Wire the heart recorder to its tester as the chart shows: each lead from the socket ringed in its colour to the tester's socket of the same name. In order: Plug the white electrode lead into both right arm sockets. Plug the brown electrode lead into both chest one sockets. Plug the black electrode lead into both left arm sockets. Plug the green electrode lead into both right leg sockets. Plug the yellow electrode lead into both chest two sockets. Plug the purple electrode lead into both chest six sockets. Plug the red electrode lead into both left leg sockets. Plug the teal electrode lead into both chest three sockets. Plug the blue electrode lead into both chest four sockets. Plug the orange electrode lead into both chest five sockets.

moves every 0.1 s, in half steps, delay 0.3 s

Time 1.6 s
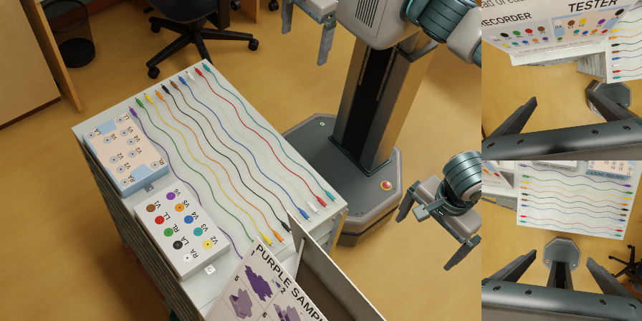C556 R540727484500600500440500580128e487633544 L601754362500600500440500580128e679700395

R505500505500502498500 L499496504
R511502506500504492500
R523506506500508488500e495506495
R535508504501512482500e495506495
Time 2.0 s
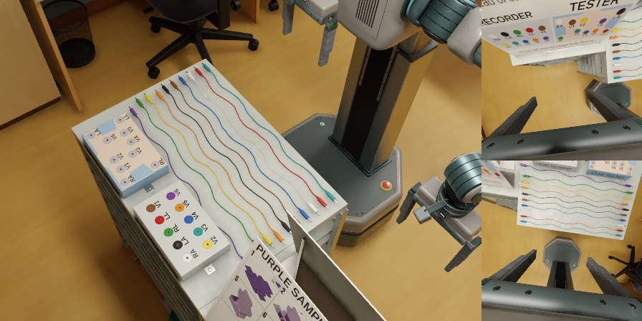C556 R541727483500600500440500580128e487633544 L602755362500600500440500580128e679700395

R545508504502516477500e497506494
R555508502503520471500e493512493
R563506500504526467500e491516494
R571504497505530462500e488518492
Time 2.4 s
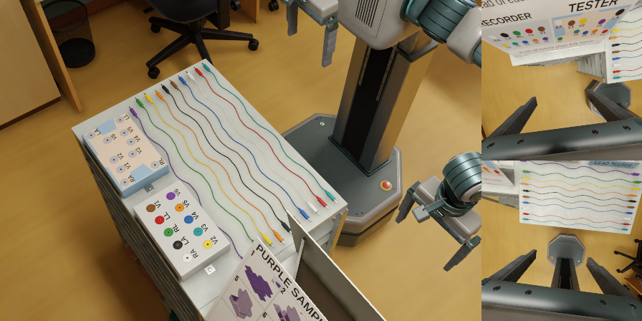C556 R545729483508600501445504583128e487633544 L601755362500600500440500580128e679700395

R578500491504536458500e486520492
R583494484506540454500e484522491
R583488476507546452500e482524491
R581480466511552449500e480526492
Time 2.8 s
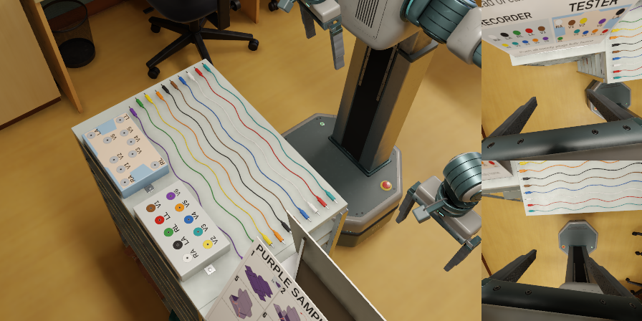C556 R556730483527596500460511591128e486635543 L601755362500600500440500580128e679700395

R575476455512558447500e480528490
R565470443514564444500e478530492
R550468432516570444500e476530492
R534468418518576444500e476532492
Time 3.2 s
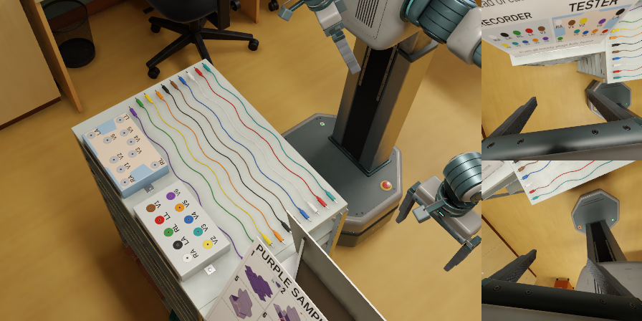C556 R570728478552585494490513599128e483638542 L601755362500600500440500580128e679700395

R513472408520582443500e476534490
R489478398524588445500
R464490393527592448500
R437504394529596450500
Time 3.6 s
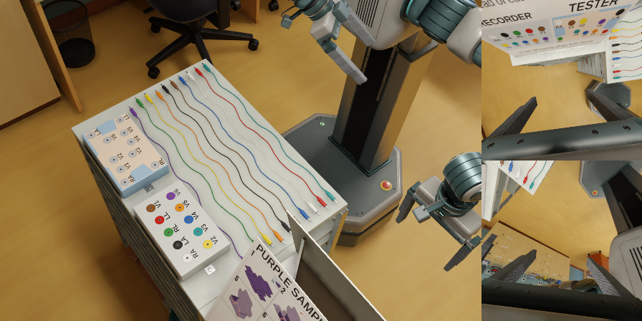C556 R578723465571566475534499594128e480642541 L601755362500600500440500580128e679700395

R412522399530598454500
R385540410533602457500e478538494
R364562424535604461500
R344582448536606467500
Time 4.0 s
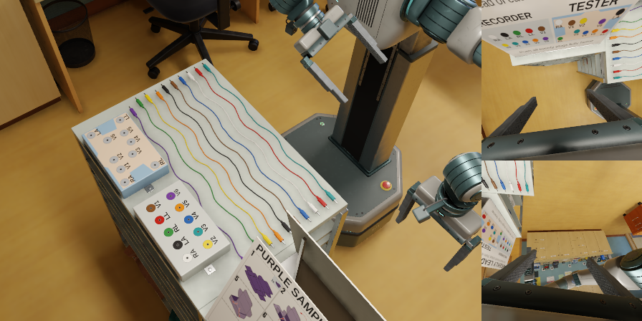C556 R572722447567551446573469561128e477647539 L601755362500600500440500580128e679700395

R330600475540606472500e482536491
R324612505541606478500e482534493
R321622536542604484500e484536491
R325628567543602490500e486534490
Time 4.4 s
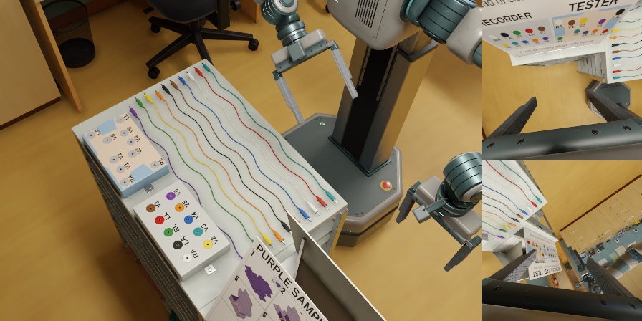C556 R549733434538553424582443503128e473653539 L601755362500600500440500580128e679700395

R331626597544600494500e490534490
R340618624545598500500e490530492
R352606646545594504500e489530494
R361588658544592508500e487534496
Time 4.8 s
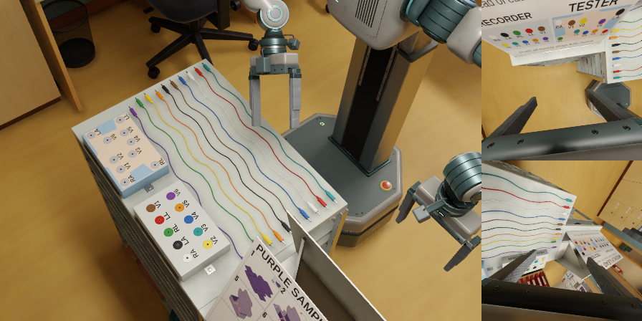C556 R519754440499569428559443443128e469660539 L601755362500600500440500580128e679700395

R368570665543590510500e482534503
R377552668539588513500e478538512
R386534664537586513500e475538519
R398522660533582514500e472542526
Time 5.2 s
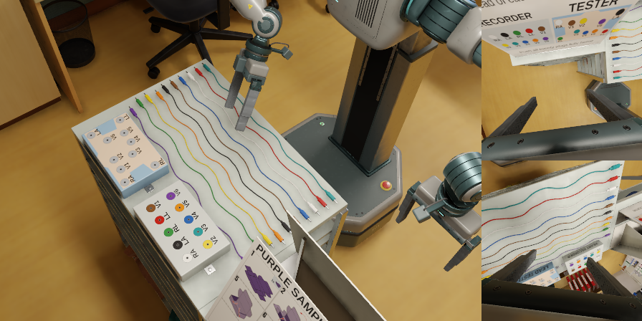C556 R493772463465584459517462409128e466665539 L601755362500600500440500580128e679700395

R411510653531578513500e471540532
R426504648529572513500e472542534
R440498637529566511500e476536533
R457494626527560511500e477538531
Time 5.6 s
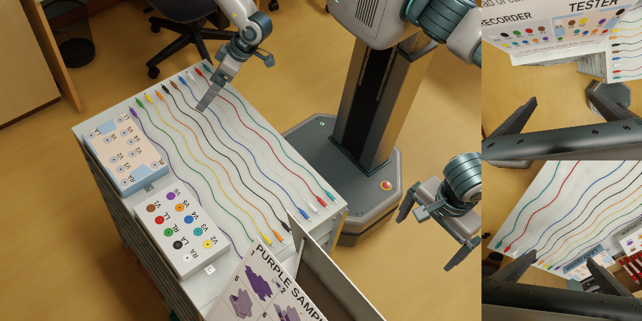C556 R474778491449586499472482406128e462672543 L601755362500600500440500580128e679700395

R468490612526552509500e481534528
R478488598524544510500e484530523
R483488585522536508500e487528519
R489488569518530507500e490522514
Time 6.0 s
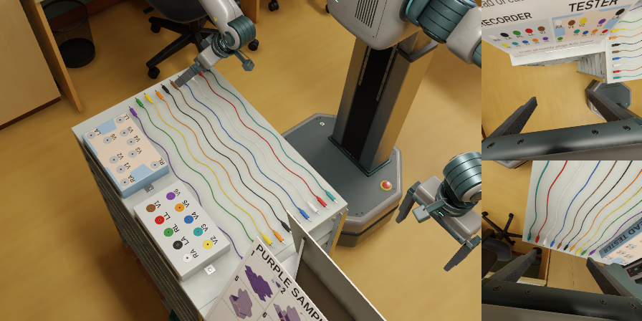C556 R464778513450580532439493421128e457678550 L601755362500600500440500580128e679700395

R494490554513522506500e492520512
R497492539509516504500
R499494525507510503500
hold
